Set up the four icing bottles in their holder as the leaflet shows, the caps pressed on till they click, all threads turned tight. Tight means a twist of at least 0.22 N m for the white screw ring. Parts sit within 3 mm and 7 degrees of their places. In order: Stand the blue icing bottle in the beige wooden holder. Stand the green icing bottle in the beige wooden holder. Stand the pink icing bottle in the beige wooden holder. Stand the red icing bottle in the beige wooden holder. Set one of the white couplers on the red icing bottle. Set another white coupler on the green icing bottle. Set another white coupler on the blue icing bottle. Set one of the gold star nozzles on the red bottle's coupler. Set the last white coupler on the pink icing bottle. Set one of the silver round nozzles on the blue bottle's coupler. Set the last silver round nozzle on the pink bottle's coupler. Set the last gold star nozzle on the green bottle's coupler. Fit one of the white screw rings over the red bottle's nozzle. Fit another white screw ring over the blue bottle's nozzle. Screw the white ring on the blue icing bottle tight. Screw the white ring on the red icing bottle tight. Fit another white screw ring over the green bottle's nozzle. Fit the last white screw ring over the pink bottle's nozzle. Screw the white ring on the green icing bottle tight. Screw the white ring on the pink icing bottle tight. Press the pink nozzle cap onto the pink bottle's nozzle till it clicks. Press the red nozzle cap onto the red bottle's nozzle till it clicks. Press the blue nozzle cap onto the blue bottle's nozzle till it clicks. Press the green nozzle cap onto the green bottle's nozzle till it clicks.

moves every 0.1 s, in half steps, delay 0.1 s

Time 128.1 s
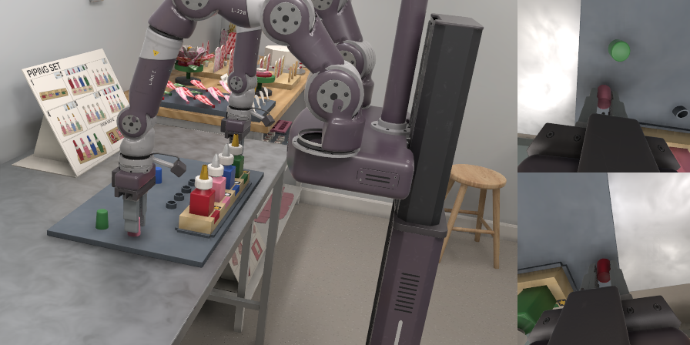C520 R498638645500600500523500597024e510514638 L449639532500600500522500597023e478519529

R502396498 L513452487
R500378498 L515446479
R498372492 L518446473
R494390462 L522446469498500500500
R490418425 L522448467
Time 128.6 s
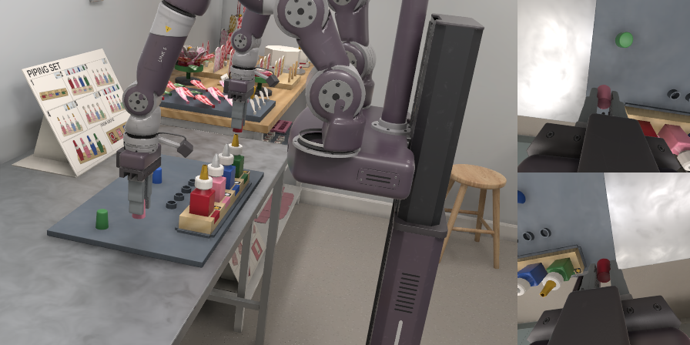C520 R498609643499600500523500597024e527493630 L453626527500600500522500598023e484509525

R484452393 L522448467
R481482375 L522448467
R478496366 L522448467
R478498364 L522448467
R480498365 L524446467500500500500
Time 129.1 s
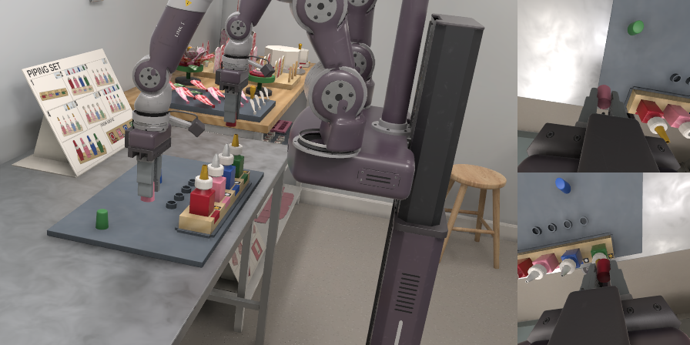C520 R493600613500600502523498597024e533486614 L459613518500600500522500598023e494498520

R482498365 L524448469
R482498367 L522454473
R480498367 L517460477
R478500364 L513470483
R480500367 L509480488
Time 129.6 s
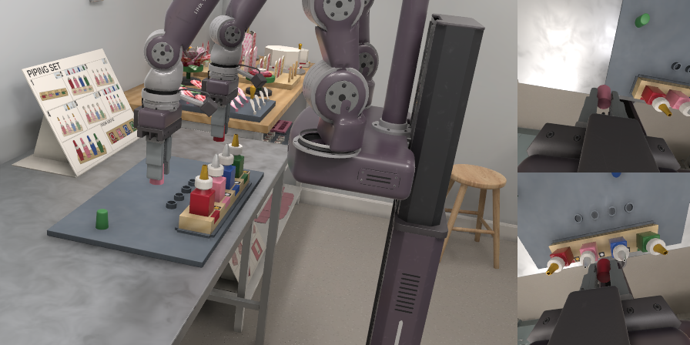C520 R487600579500600501523499597024e529489598 L464601511499600500522500598023e506489517

R483502379
R486506399
R490508427 L504498502
R495510452
R497506476
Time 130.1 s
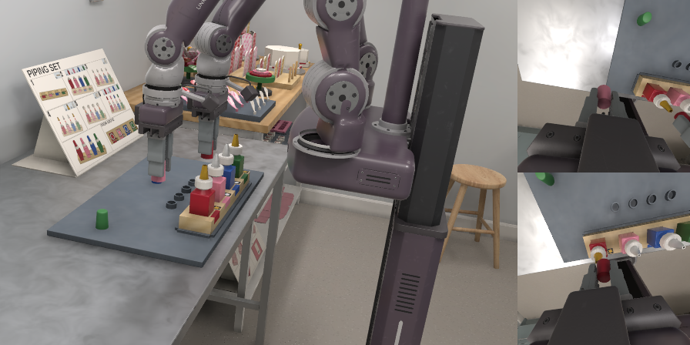C520 R483601552500600500523499597024e524497583 L465599510500600500522500598023e508488516

R500502492 L502498502
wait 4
L502498502
L502498504
R502498504
hold
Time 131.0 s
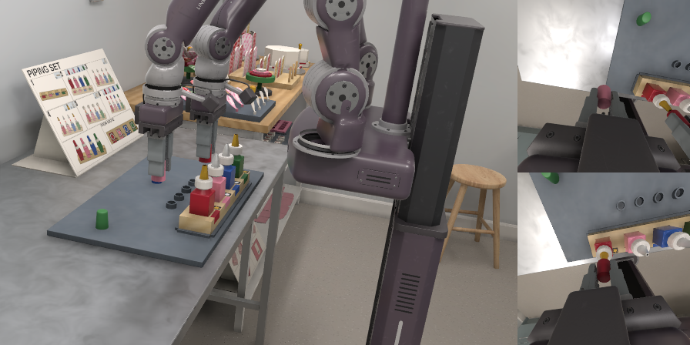C520 R483602550500600500523500597024e523498581 L465599510500600500522500598023e508488517

hold
hold
R504504500
R504510500
R504520500
R502528502
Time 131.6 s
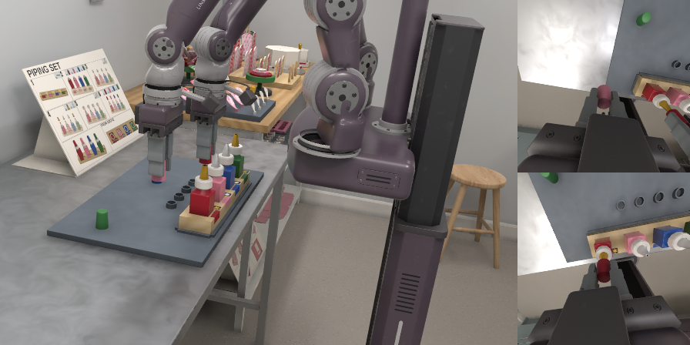C520 R483603550500600500523500597024e523499581 L465599510500600500522500598023e508488517

R502532502
R502530502
R504522502
R502514502
R502512502
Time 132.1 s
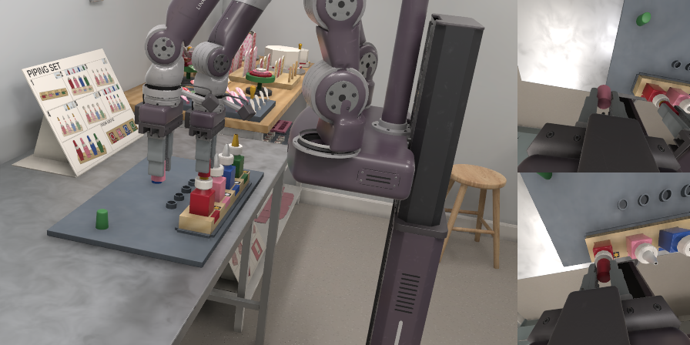C520 R483611550500600500523500597024e520503579 L465599510500600500522500598023e508488517

R502512500
R504516500
R504518502
R502518502
hold
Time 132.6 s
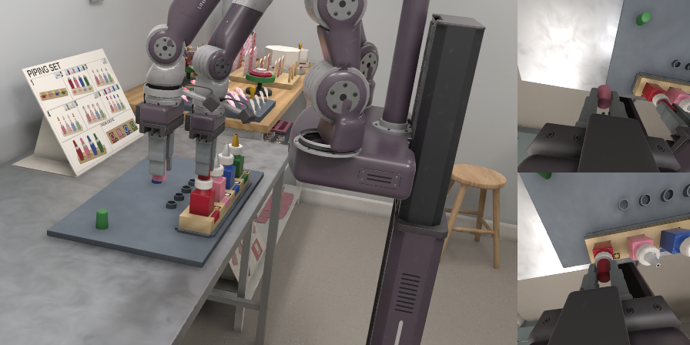C520 R483612550500600500523500597024e519503578 L465599510500600500522500598023e508488517

hold
R502510502500500500500
R502504502500500500518
R502500502
hold
R504496502
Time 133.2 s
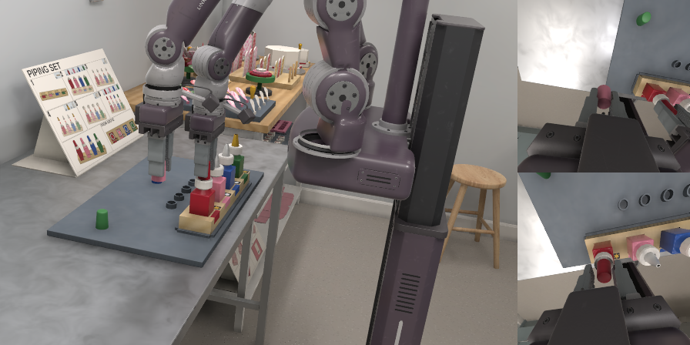C520 R483612550500600500523500597042e520504578 L465599510500600500522500598023e508488517

R504492502
R504476502
R502458502 L502498502
R500432506
R493420514 L504498506
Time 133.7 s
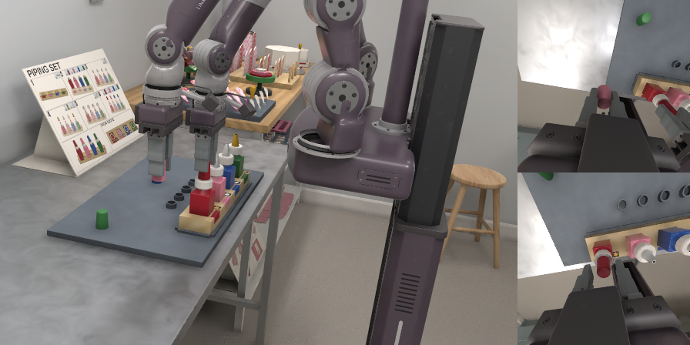C520 R483608551500600500523500597042e521501580 L465599510500600500522500598023e508488517

R475454545 L511498521
R459500578 L518498541
R450538593 L526496568
R449552593 L535496586
R450558593 L544496601
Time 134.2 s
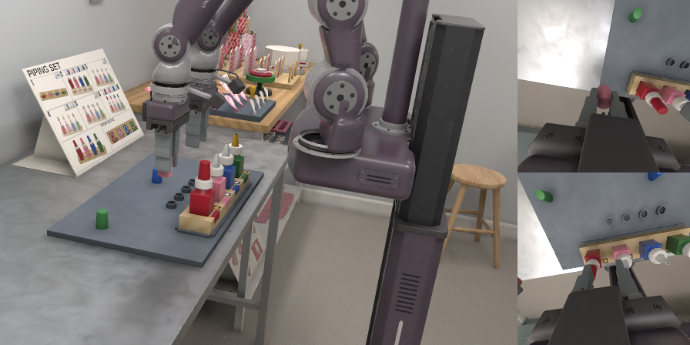C520 R475601564500600499523501597042e520497589 L467599518499600499522501598023e510487520

R452558593 L546496607
R452560593 L548496613
R450560593 L548498613
R451560591 L546498611
R451560591 L546498611
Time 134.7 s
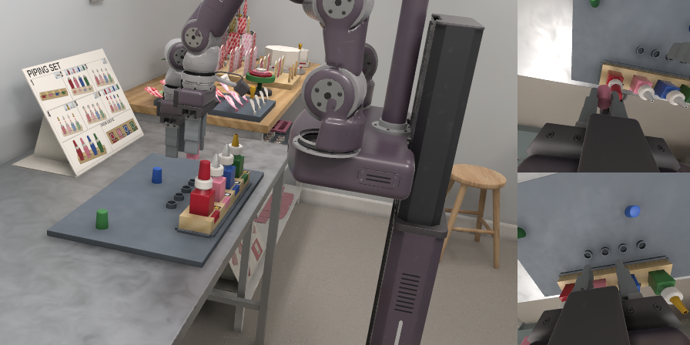C520 R461617588501600499523501597042e506508599 L478598546499600499522502598023e517485532

R457552582 L542500601
R462544572 L537506584
R473534553 L527514558
R482522533 L514520531
R491510516 L507516512
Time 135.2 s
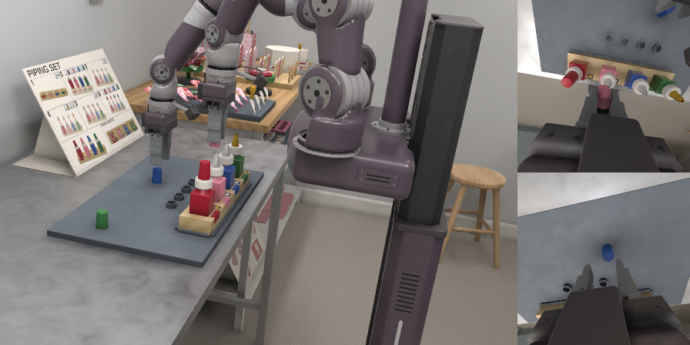C520 R450630608501600499523501597042e496520609 L487600570500600499522501598023e519487543

R498502506
hold
hold
hold
hold
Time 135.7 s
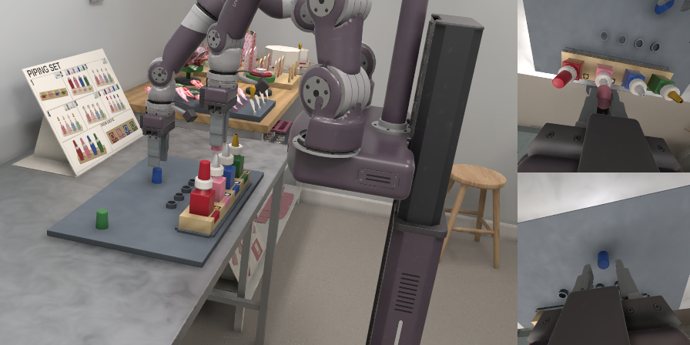C520 R449631610500600500523500597042e495522611 L488602571500600500522500598023e518488544

R500498498
hold
hold
R502498498
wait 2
R502516500 L502504498
R502532500 L504510498
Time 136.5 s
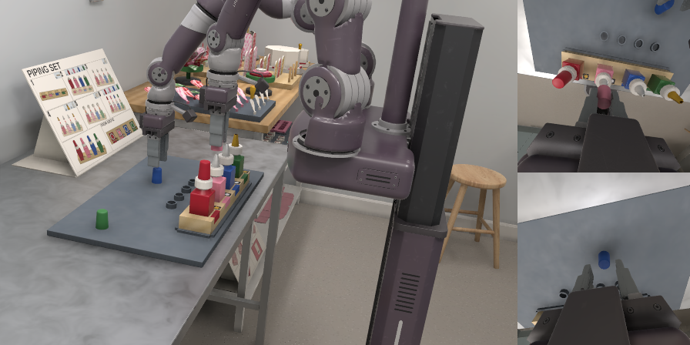C520 R449631610500600500523500597042e495522611 L488602571500600500522500598023e518488544

R502540500 L502520498
R500534500 L502528500
R502526500 L502532500
R502512500500500500472 L502530500
L502522498
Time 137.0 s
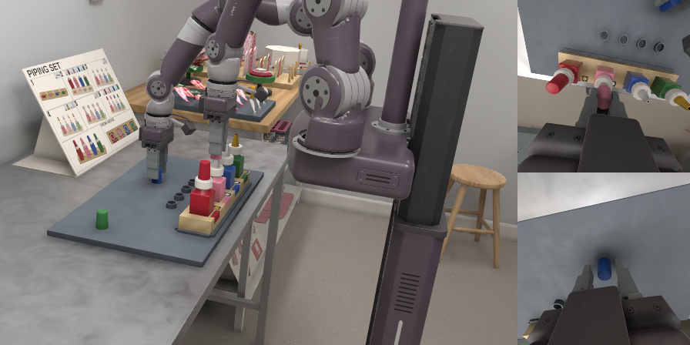C520 R449640610500600500523500597042e492528610 L488608571500600500522500598023e514491547

L502514498
L502510500
L502512500
L502514500
L500516500
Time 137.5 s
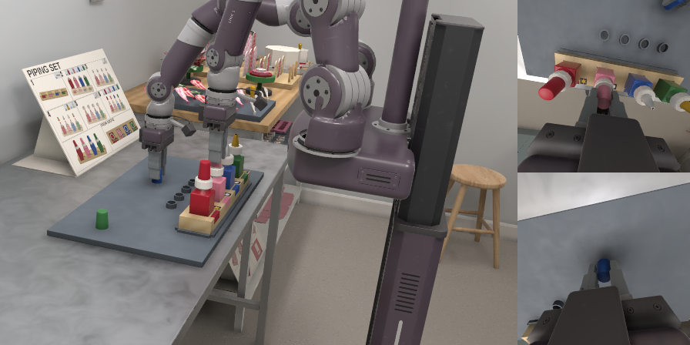C520 R449640610500600500523500597024e492529610 L488612571500600500522500598023e512493549

L500516498
hold
hold
hold
L502508498
L502500498498500500519
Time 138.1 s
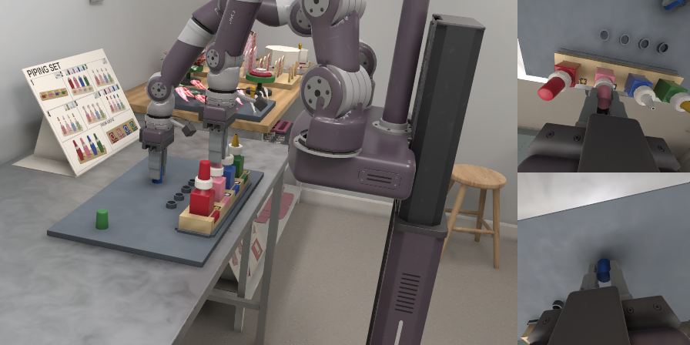C520 R449640610500600500523500597024e492529611 L488612571500600501522499598023e512494549

L500498498
R502498498
L504494498
R504494498 L504490500
R504482498 L502474500
